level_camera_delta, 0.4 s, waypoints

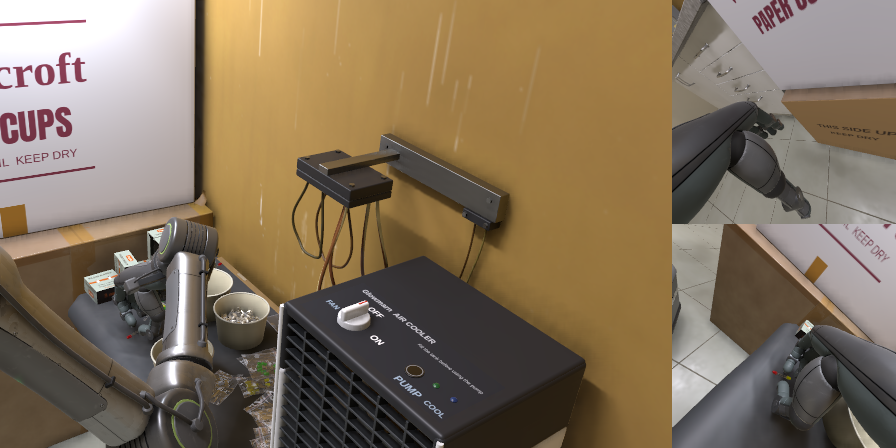R -270 792 1061, 0 100 0, -74 0 67, 6, tips 21 39 128, 21 73 130, 7 52 88, -12 48 78, -25 47 71. L -1049 623 1097, 0 100 0, -13 0 -99, 114, tips 18 13 147, 25 -124 148, 5 -125 149, -15 -125 145, -33 -123 122. Camera 807, 4 46 89, 100 -9 0

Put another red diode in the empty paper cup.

R495509505500500500499t500500500i500500500m500501500r500501499l500500500 L500500500
